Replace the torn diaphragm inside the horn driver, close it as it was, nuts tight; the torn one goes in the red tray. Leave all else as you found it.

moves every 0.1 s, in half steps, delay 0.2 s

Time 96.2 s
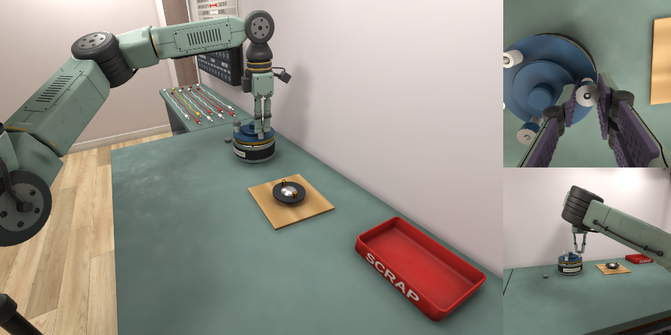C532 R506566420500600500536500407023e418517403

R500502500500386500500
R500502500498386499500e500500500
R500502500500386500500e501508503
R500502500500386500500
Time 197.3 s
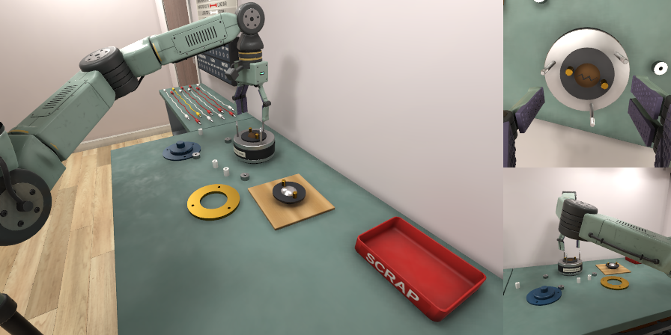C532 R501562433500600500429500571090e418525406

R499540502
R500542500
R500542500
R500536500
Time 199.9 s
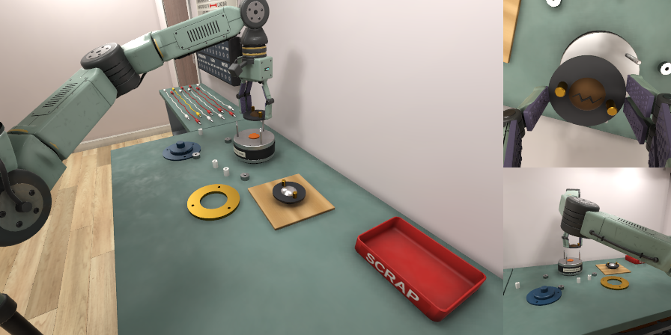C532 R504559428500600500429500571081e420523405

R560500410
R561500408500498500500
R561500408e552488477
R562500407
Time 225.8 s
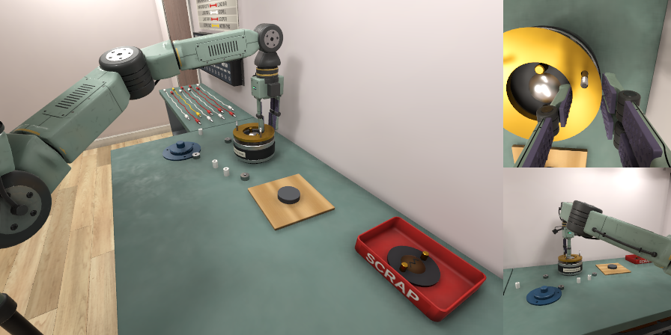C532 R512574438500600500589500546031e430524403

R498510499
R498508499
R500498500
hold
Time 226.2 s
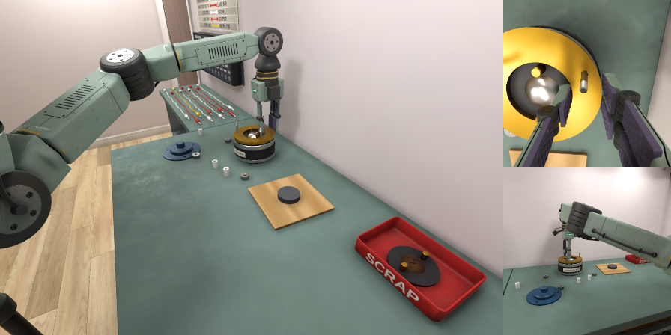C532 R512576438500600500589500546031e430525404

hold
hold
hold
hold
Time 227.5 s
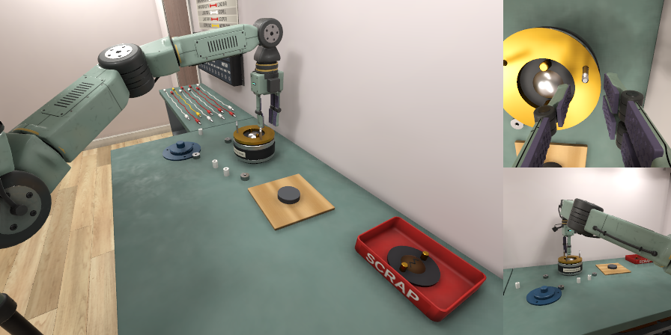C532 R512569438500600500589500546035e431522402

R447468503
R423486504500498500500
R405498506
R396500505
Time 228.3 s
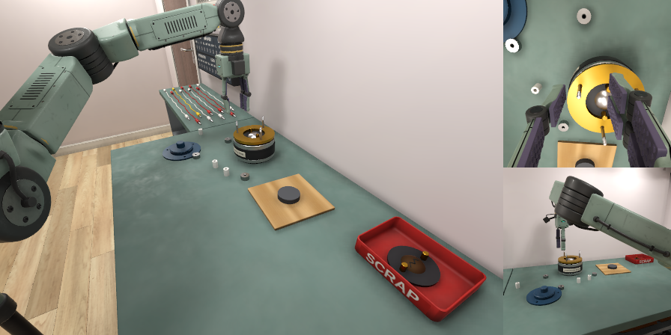C532 R485558440500600501588499547046e404514403

R389504508
R390510506
R396524505
R403540505
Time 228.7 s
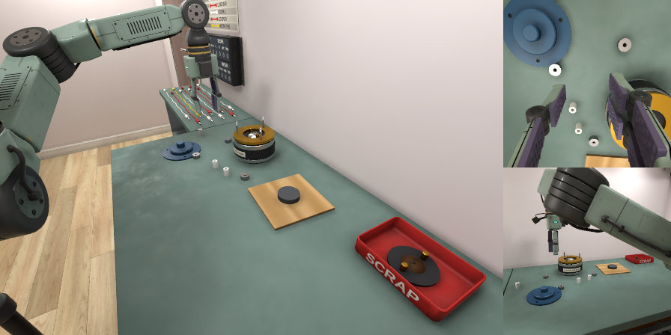C532 R462558441500600501588500548046e383514400

R422560506
R442578505
R466576501500498500500
R486556500e482532502
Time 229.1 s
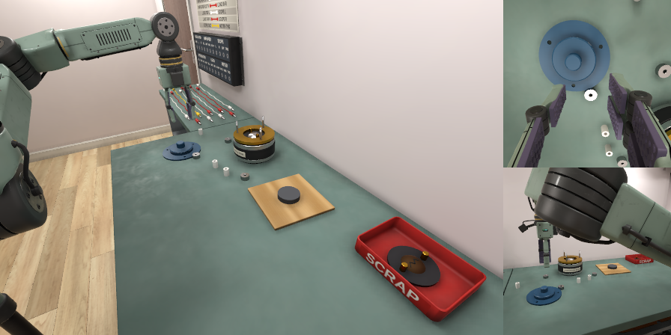C532 R442566443500600500588500548046e366518395

R496534499
hold
hold
hold
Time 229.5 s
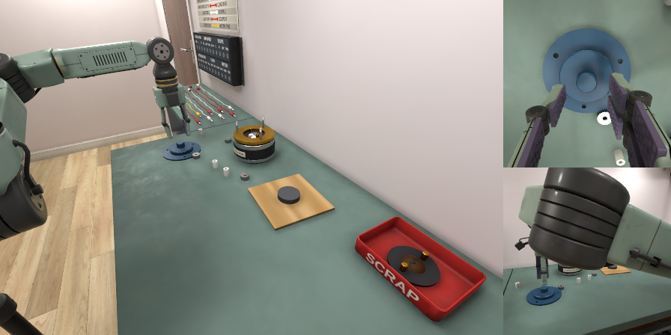C532 R437579443500600500588500548046e361524395

R500518500
R498538499
R498546499
R500538500
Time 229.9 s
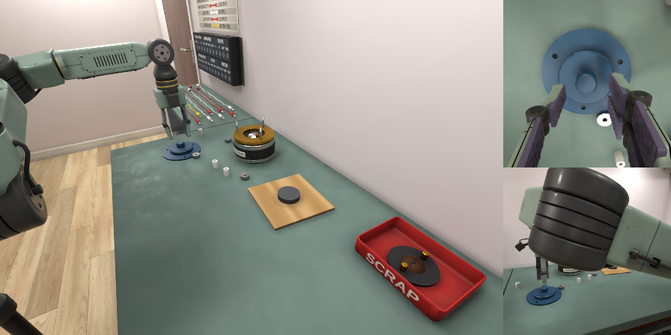C532 R437579443500600500588500548046e361525395

R500524500
hold
hold
R500498500500500500473
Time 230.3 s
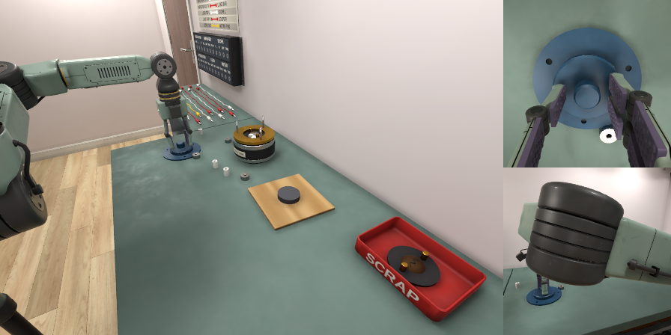C532 R437588443500600500588500548046e360528396

hold
hold
R500500500
hold
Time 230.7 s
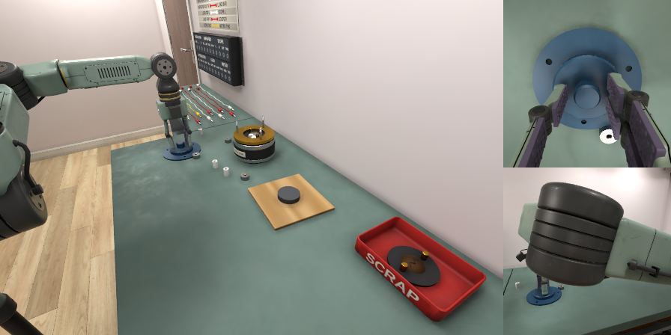C532 R437588443500600500588500548039e360528396

hold
hold
hold
hold
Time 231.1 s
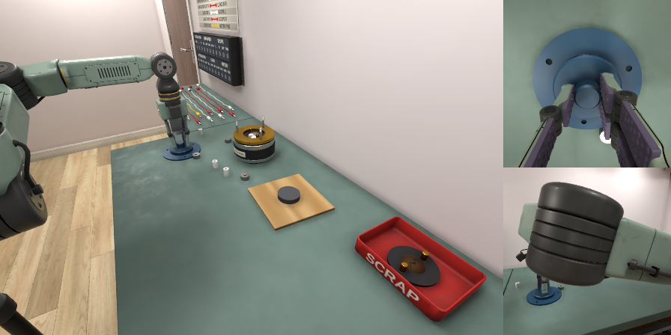C532 R437588443500600500588500548027e360528396

hold
R500478500
R500452500
R503424499
R507408500
R518400498
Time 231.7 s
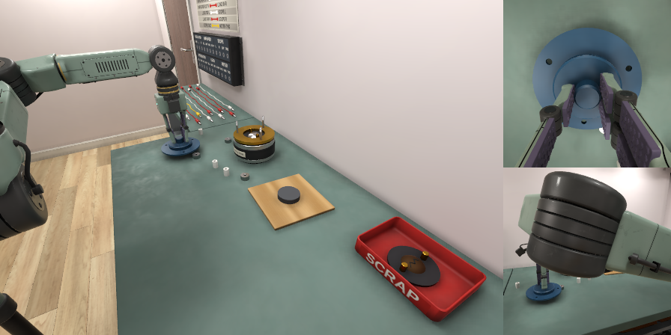C532 R437582443500600500588500548027e360526395

R535404494
R556416492
R573432488500502500500
R588452486
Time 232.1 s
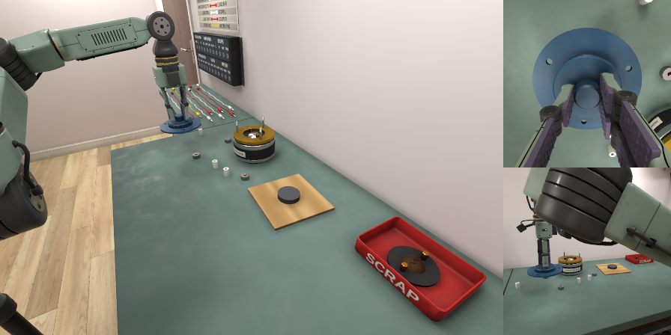C532 R443562442500600500588500548027e365517394

R595472486
R601486485
R602494484
R602498484500502500500
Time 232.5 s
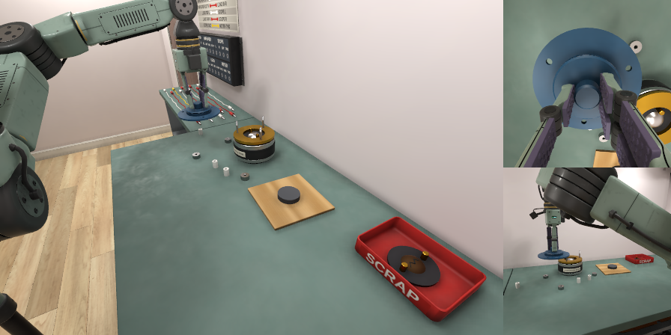C532 R461553439500600500588500548027e381511398

R602500484
R599500484
R594500485
R581502486
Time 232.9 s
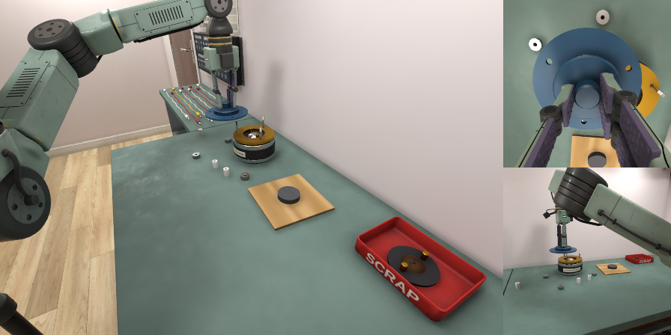C532 R481553436499600499588501547027e400511401

R564508490
R542518494
R520524499
R507518500
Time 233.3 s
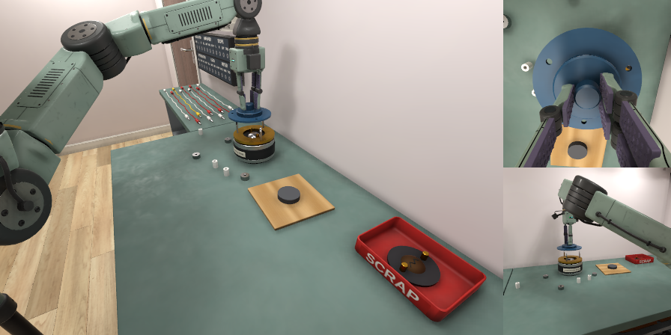C532 R500554433499600500588501547027e417512401

hold
hold
hold
hold
hold
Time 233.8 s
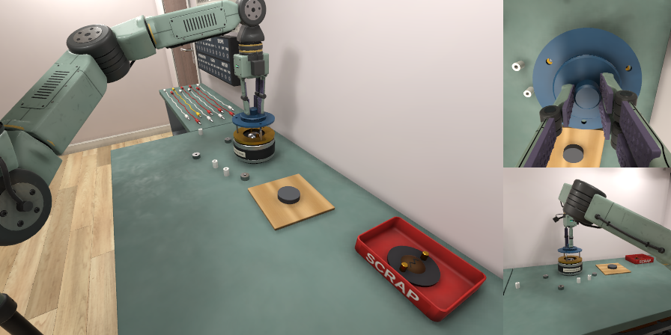C532 R501557433500600500588500547027e418514402

R499498497500502500500
R499500497
R500504500
R500508500
R500510500
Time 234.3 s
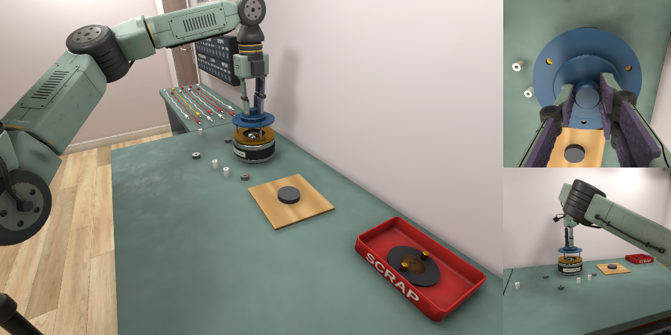C532 R501558432500600500589500546027e418514402

R500510500
R500510500
R500510500
R498510499
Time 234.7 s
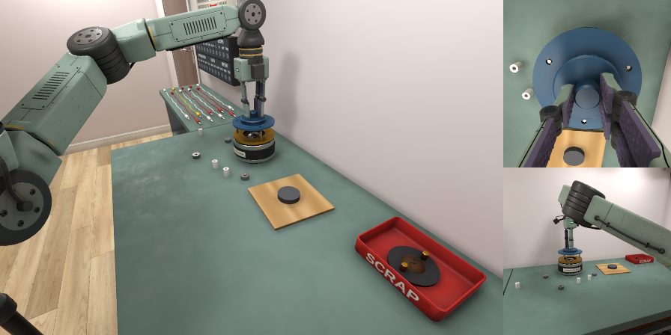C532 R501560432500600500589500546027e418514402

R498510499
R500510500
R500510500
R500510500
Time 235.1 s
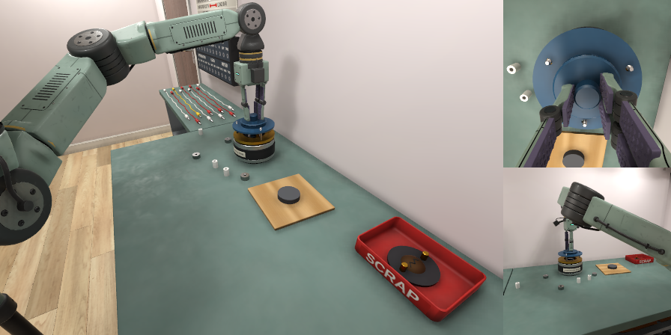C532 R501562432500600500589500546027e417515403

R500510500
R500510500
R500510500
R500510500
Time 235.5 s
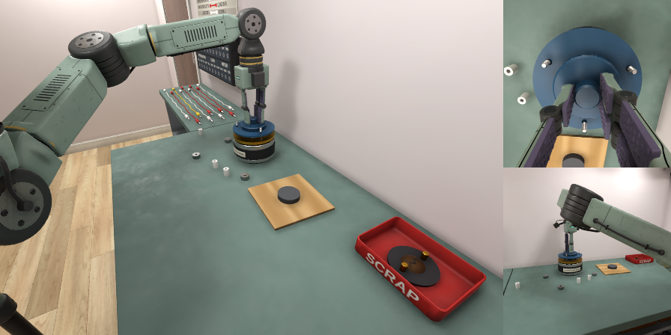C532 R501565432500600500589500546027e417516403

R500510500
R500508500
R498508499
R498510499
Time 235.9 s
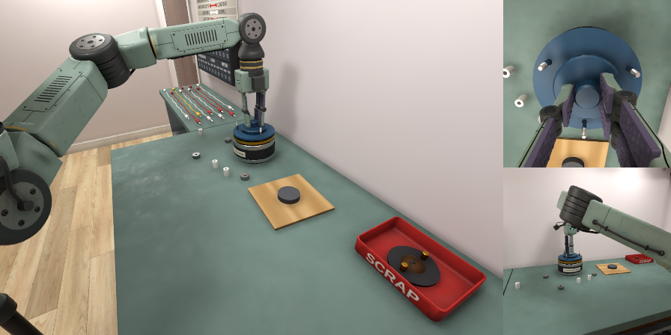C532 R501567432500600500589500546027e416517404

R500510500
hold
R500498500
hold
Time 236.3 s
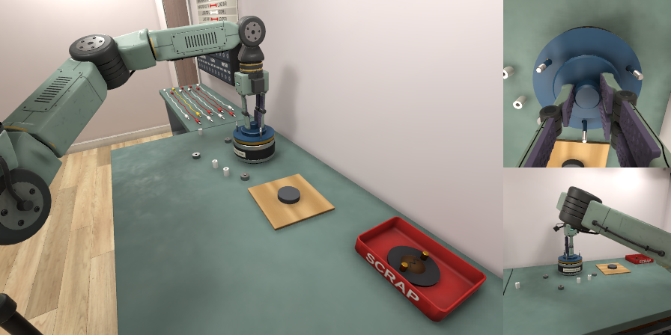C532 R501569432500600500589500546027e416518404

R500500500
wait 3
R500500500500500500511
hold
hold
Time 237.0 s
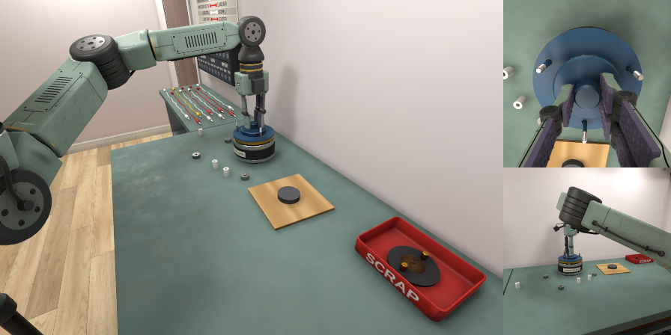C532 R501569432500600500589500546027e416518404

hold
R500494500
R500476500
R498458496500500500492
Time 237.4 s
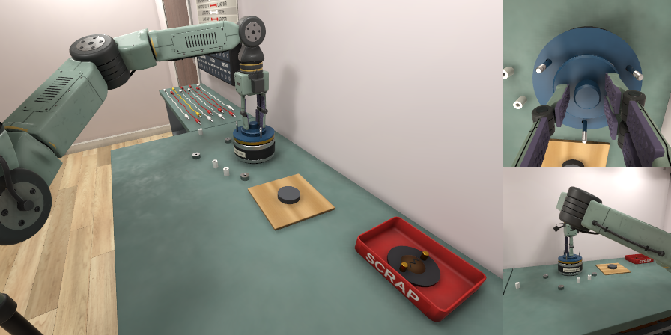C532 R501569432500600500589500546038e416518404

R492450487
R482456473
R466474454e455498503
R455494437e437508509
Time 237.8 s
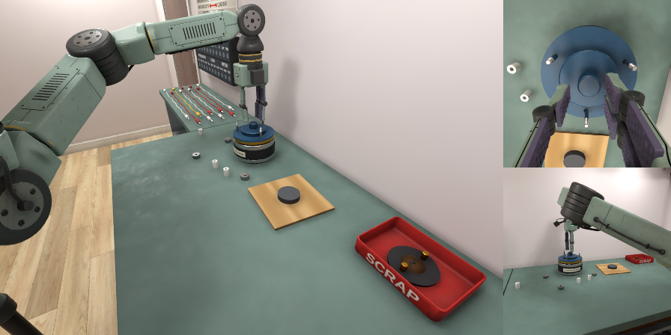C532 R501563432500600500589500546037e416515403

R446510426e428502503
R444522422e426498496
R445544423e431526507
R454562436e446550517
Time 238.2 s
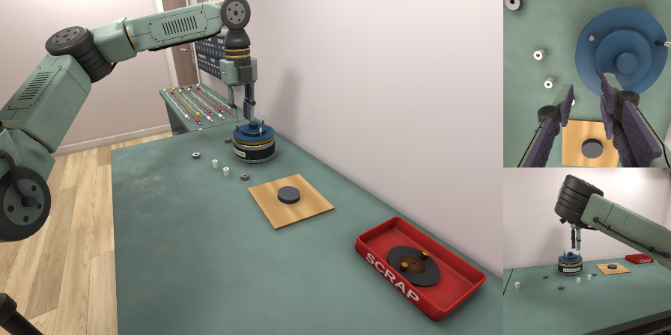C532 R492559419500600500589500546030e404514403

R466582454e460554517
R479586470
R489572483
R497548493
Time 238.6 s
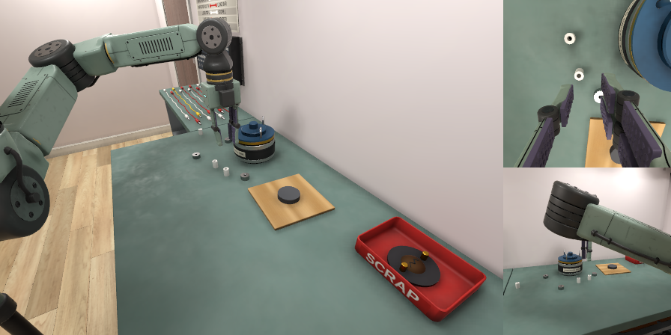C532 R482571406500600501589500546030e392521405

R498522499
hold
R500500500
hold
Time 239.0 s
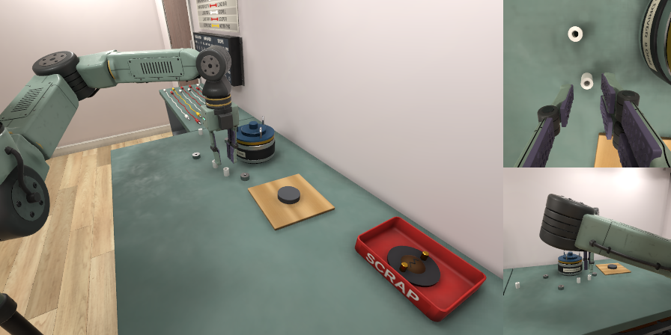C532 R480582403500600500589500546030e390526406

R500504500
R500518500
R500532500
R502536501
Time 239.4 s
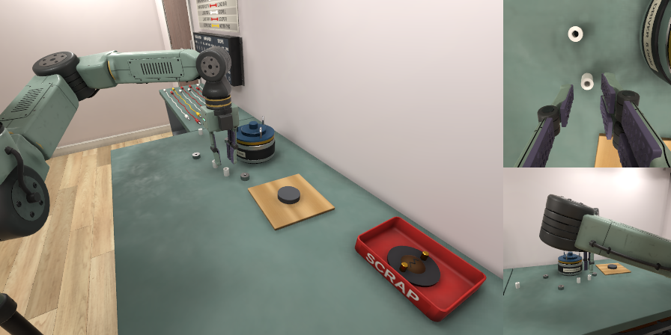C532 R480583403500600500589500546030e390526406

R500532500
R500518500
R500506500501500498500
R500500500501500498480
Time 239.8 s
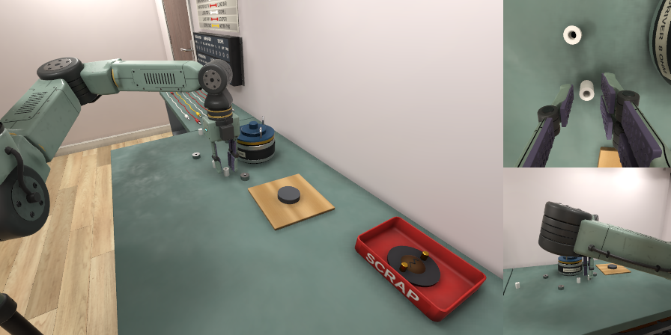C532 R480590403500600500589501546030e390529407

hold
hold
hold
hold
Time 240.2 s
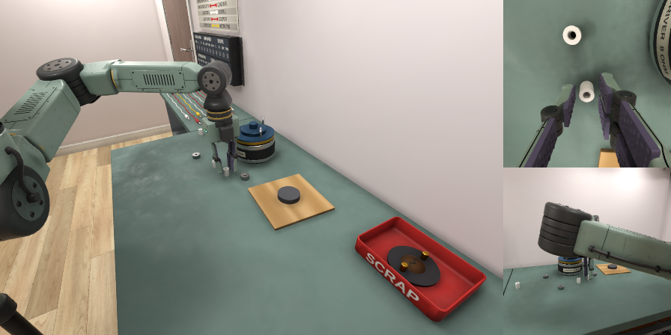C532 R480590403500600500589500546022e390529407

hold
hold
R500500500500500500496
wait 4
R500478500
R500452500
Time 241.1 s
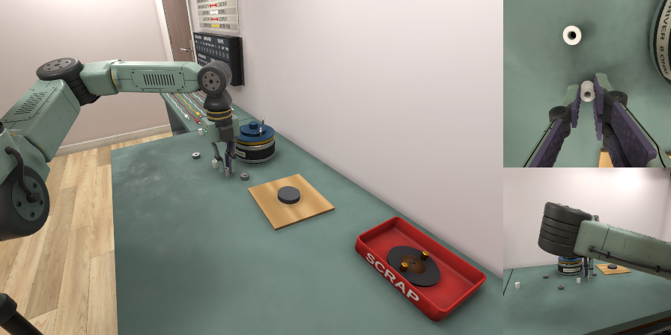C532 R480590403500600500589500546013e390529407

R502424501
R505410503
R515402510
R527406518e536466493
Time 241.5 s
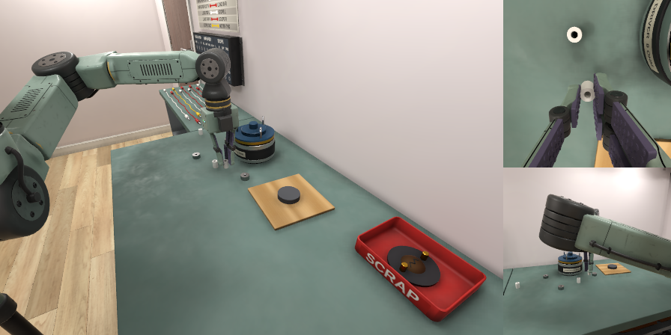C532 R480581404501600500589499546013e390525406

R544420527
R561434538
R573456546
R578474552
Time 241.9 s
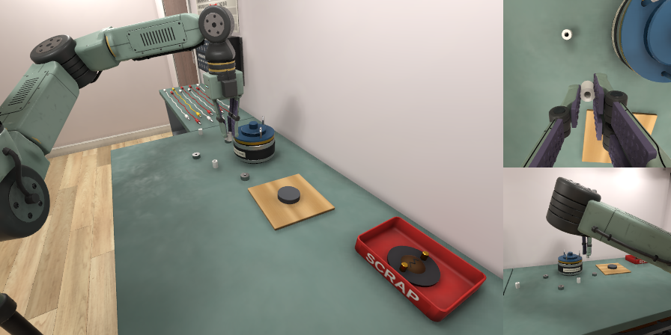C532 R486561407500600500589500546013e397517404

R570494546
R557508538
R535522523
R517530514
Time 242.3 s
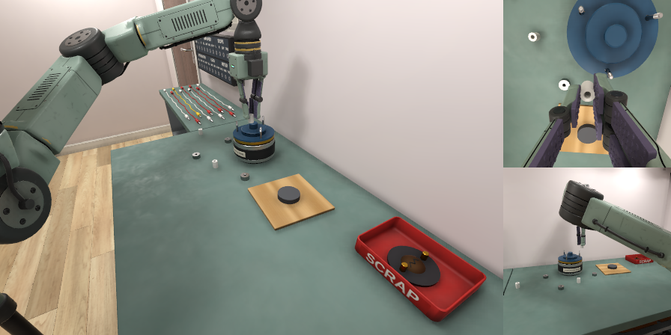C532 R501555417500600499589501546013e415515403

R506522506
R502510501
R500502500
hold
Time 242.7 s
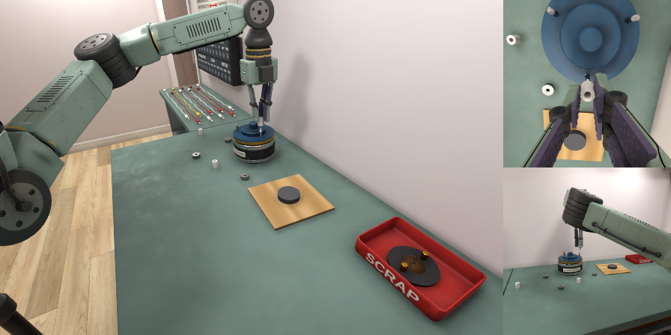C532 R506559420500600500589500546013e420518403

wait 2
R499502502
R499506502
R500510500
R500512500
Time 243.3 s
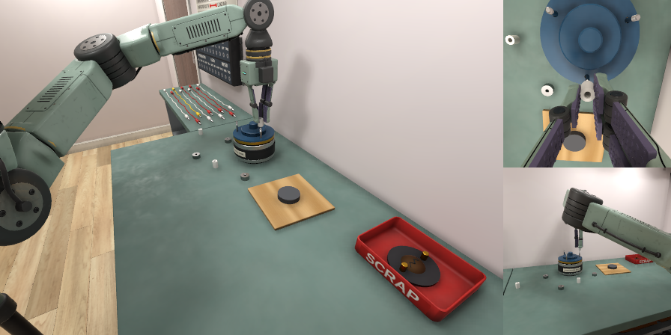C532 R506559420500600500589500546013e419518403

R500512500
R500512500
R500512500
R500510500
